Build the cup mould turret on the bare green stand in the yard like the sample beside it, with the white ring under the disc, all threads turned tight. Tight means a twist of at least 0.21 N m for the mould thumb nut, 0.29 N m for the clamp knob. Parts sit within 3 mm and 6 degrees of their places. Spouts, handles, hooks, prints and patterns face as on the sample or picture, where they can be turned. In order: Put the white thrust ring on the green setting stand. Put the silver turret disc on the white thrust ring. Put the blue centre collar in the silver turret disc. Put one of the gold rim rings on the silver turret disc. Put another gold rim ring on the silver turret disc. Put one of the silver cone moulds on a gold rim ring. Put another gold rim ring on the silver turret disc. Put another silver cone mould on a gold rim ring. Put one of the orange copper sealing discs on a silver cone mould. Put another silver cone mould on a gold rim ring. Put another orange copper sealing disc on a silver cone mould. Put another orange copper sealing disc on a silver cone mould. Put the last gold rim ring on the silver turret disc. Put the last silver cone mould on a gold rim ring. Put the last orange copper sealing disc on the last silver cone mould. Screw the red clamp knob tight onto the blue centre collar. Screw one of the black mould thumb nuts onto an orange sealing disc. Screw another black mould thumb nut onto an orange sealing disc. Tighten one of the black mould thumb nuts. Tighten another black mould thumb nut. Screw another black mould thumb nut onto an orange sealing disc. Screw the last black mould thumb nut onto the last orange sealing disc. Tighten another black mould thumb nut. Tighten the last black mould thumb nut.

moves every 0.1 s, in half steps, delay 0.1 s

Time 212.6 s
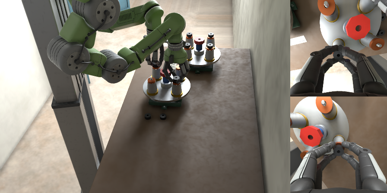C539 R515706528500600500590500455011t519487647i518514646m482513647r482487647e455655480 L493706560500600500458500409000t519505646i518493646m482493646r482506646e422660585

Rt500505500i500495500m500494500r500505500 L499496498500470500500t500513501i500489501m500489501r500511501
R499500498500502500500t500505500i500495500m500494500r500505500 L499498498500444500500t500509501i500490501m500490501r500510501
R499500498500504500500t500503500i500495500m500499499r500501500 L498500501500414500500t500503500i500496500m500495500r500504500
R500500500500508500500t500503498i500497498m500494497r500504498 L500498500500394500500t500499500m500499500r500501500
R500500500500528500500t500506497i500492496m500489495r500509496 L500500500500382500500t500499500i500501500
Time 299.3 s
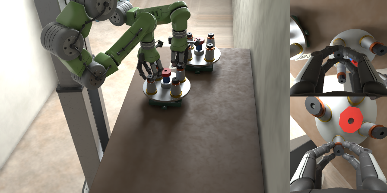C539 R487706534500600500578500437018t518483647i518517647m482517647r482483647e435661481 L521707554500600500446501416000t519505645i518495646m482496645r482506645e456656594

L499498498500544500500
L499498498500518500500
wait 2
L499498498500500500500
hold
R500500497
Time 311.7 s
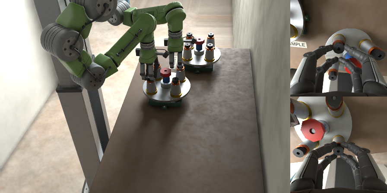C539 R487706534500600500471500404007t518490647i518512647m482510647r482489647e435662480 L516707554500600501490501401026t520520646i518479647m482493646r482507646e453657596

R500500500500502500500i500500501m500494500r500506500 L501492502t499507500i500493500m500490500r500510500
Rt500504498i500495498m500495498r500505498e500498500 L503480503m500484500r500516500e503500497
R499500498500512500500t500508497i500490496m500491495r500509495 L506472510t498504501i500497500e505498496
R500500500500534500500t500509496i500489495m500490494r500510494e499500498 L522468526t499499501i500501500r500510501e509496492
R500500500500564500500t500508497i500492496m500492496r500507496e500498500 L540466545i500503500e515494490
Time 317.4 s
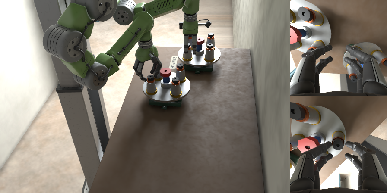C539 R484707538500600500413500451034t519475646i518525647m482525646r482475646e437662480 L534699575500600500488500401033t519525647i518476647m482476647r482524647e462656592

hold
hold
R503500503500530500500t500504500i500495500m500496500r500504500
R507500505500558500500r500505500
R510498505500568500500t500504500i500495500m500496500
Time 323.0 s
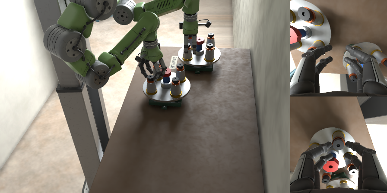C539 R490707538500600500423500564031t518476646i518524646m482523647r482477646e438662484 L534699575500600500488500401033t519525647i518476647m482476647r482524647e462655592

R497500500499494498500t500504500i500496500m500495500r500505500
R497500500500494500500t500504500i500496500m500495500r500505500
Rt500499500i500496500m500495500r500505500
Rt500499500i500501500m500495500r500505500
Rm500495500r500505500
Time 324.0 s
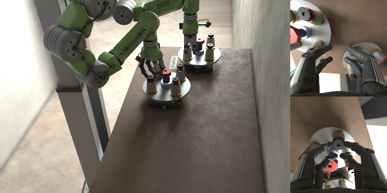C539 R490707538500600500422500562028t518478647i518522646m482509647r482491647e438662484 L534699575500600500488500401033t519525647i518476647m482476647r482524647e462655592

Rm500498500r500503500
Rt500512496i500483494m500484492r500516492
Rt500524490i500467485m500469480r500530480
R500498500500504500500t500531484i500458475m500460469r500539469
R502498499500518500500i500460476m500462470r500538471
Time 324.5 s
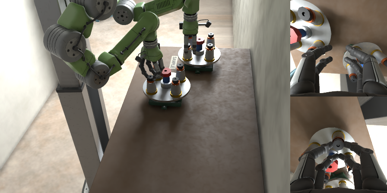C539 R490707538500600500423500564021t519481646i518518645m482505646r482495645e438662484 L534699575500600500488500401033t519525647i518476647m482476647r482524647e462655592

R503498497500534500500t500530484i500460476
R505498493500550500500m500462471
R505498493499558498500
R503498495499548498500
R502498496500530500500
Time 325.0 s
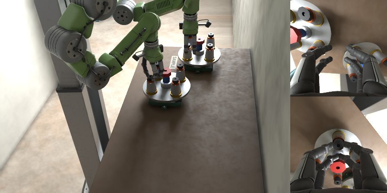C539 R491707536500600500452500588020t517482645i518518645m482504645r482495645e438665484 L534699575500600500488500401033t519525647i518476647m482476647r482524647e462655592

R502498499500514500500
R500498500
hold
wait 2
R500498497500492500500
R502498496500482500500
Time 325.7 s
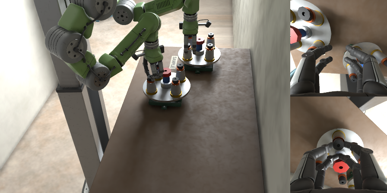C539 R491707536500600500456500590020t517482645i518518645m482504645r482495645e438665484 L534699575500600500488500401033t519525647i518476647m482476647r482524647e462655592

R502498493500486500500
R503498492t502527486i499459476
Ri499458476
R503498492i498458475
Ri498458475
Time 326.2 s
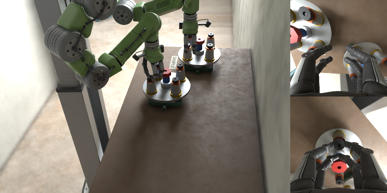C539 R491707536500600501449499586020t518484645i518520646m482504645r482495645e437664484 L534699575500600500488500401033t519525647i518476647m482476647r482524647e462655592

Ri498458475
Ri498457475
Ri498457475
R502500493i498457475
Ri498457475
Ri498457475
R505500488i498457475
R507500483i498457475
R508500482t501524487i498457474
R508500482i498455474
Rt501522488i498455474
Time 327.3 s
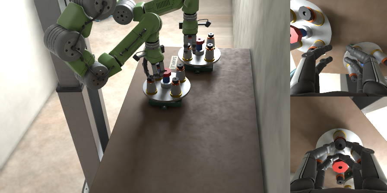C539 R491707535499600501449499586020t518487645i518523646m482504645r482495645e437664484 L534699575500600500488500401033t519525647i518476647m482476647r482524647e462655592

Rt500523486
R505500488
R505500490
hold
hold
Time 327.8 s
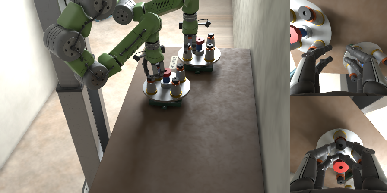C539 R491707535499600501449499586020t517488644i518524646m482504645r482495645e437664484 L534699575500600500488500401033t519525647i518476647m482476647r482524647e462655592

hold
R505500488
R507500486
hold
R507500486
hold
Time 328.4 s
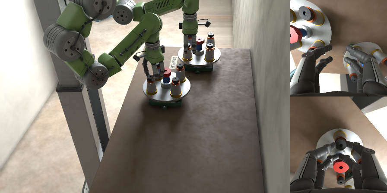C539 R491707535499600501449498586020t517488644i518524646m482504645r482495645e437664484 L534699575500600500488500401033t519525647i518476647m482476647r482524647e462655592

hold
R506500489
R505500490
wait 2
R502500496496496498500t501517491i500463483m500470480r500530480
R499500498t500506498i500486497m500489495r500511495
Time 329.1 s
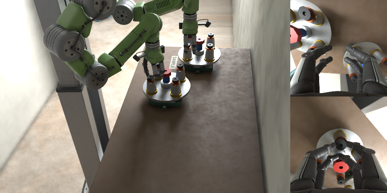C539 R491707535499600501449499586020t517488644i518524646m482504645r482495645e437664484 L534699575500600500488500401033t519525647i518476647m482476647r482524647e462655592

R499500498499496498500t500500499i500500501m500501500r500499500
Rt500500499i500502500
R500498497t500499499i500502500m500501500r500499500
R497496497t500498500i500501500m500501500r500499500
R490492498t500494501i500504500m500506500r500493500
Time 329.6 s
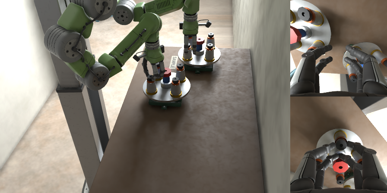C539 R492706535500600501447499585026t517486644i518528647m482507646r482493646e437664484 L534699574500600500488500401033t519525647i518476647m482476647r482524647e462655592

R482492497500502500500t501487502i500510499m500518500r500481500
R476510497500504500500t501484502i500513499m500523500r500477500e488498484
R476534497500504500500i500508500r500482501
R483556496i500501500
R493562498500502500500i500497500m500505500
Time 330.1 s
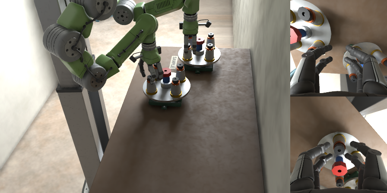C539 R487710534500600500449500586054t518469646i518539647m482529646r482471646e434666480 L534699575500600500488500401033t519525647i518476647m482476647r482524647e462655592

R498552501i500495500r500498500
R498534501i500495500
R500516500i500496500
hold
hold
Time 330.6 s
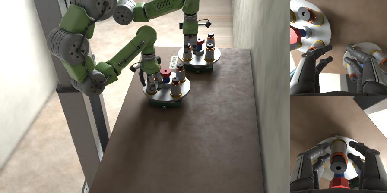C539 R487720534500600500450500586049t518468646i518533647m482532646r482468647e434669480 L534699575500600500488500401033t519525647i518476647m482476647r482524647e462655592

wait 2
R497498500500498500500t500502500i500497500m500498500r500503500
Rt500504500i500495500m500496500r500505500
Rt500504500i500495500m500496500r500505500
R500500500t500504500i500495500m500496500r500505500
Rt500504500i500495500m500496500r500505500
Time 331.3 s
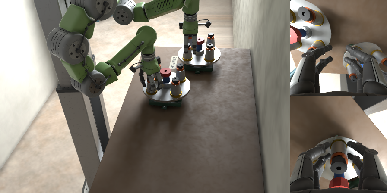C539 R487720534500600500449500586041t518472646i518528647m482529646r482472647e434669479 L534699575500600500488500401033t519525647i518476647m482476647r482524647e462655592

Rt500504500i500495500m500496500r500505500
R498500501500502500500t500504500i500495500m500496500r500505500
Rt500504500i500495500m500496500r500505500
Rt500504501i500495500m500496501r500505500
Rt500504501i500500499m500496501r500500499
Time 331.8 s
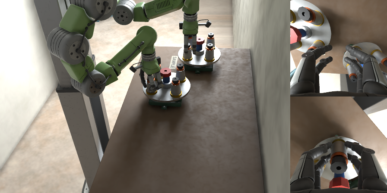C539 R487720534500600500450500586029t518478646i518523647m482523646r482478647e434669480 L534699575500600500488500401033t519525647i518476647m482476647r482524647e462655592

Rt500505500i500500499m500501500r500500499
Rt500506498i500489497m500491497r500511497
Rt500517493i500471489m500474489r500528489
Rt500521489i500465484m500467484r500534484
R499498498500498500500t500523488i500464481m500465482r500536481
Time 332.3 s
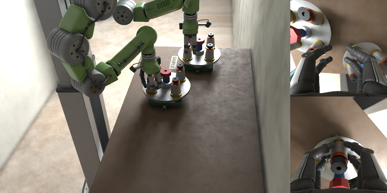C539 R487720534500600500450500586020t519483646i518519646m482520646r482480646e434669479 L534699575500600500488500401033t519525647i518476647m482476647r482524647e462655592

R502498496500492500500i500464481m500465481r500537480
R503498492499486498500t499522489i500462479m500463479r500539478
R504498489499486498500t499524487i500458475m500459475r500542475
R504498489499488498500i500456474
R504498489i500457474
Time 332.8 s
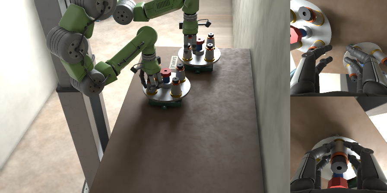C539 R487720534500600501443499582019t520486645i518521646m482520646r482482646e433668480 L534699575500600500488500401033t519525647i518476647m482476647r482524647e462655592

hold
hold
R502498493499500498500
hold
Ri501457474m501458474r501541475
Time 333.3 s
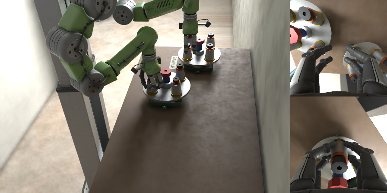C539 R487720533500600501442499582019t520486645i518520646m482520646r482482646e433668479 L534699575500600500488500401033t519525647i518476647m482476647r482524647e462655592

R500498494
hold
hold
R501498492497498500500
R502498490497494500500t497523488i501457474m501458474r501541475
R502498490497494500500i501457474m501459475r501541475
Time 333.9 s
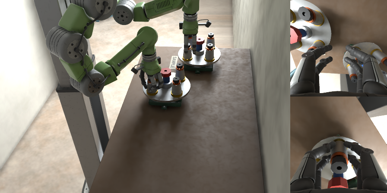C539 R488720533500600500440500580019t520486645i518521646m482520646r482482646e433668480 L534699575500600500488500401033t519525647i518476647m482476647r482524647e462655592

R502498490499496498500i501457474m501459475r501541475
Ri501457474m501459475r501541475
Ri502457474m502459475r502541475
R500498494497502500500i502457474m502459475r502541475
R499498496497504500500i502457474m502459475r502541476
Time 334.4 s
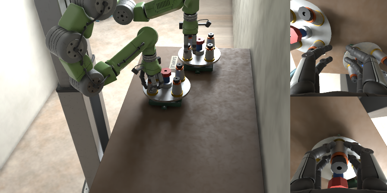C539 R488720533500600501439500580019t520486645i518520646m482520646r482482646e433668480 L534699575500600500488500401033t519525647i518476647m482476647r482524647e462655592

Ri502457474m502459475r502541476
Ri502457474m502459475r502541476
R499500496500502500500i502457474m502459474r502541475
Ri502457474m502459475r502541476
Ri502457474m502458474r502541476
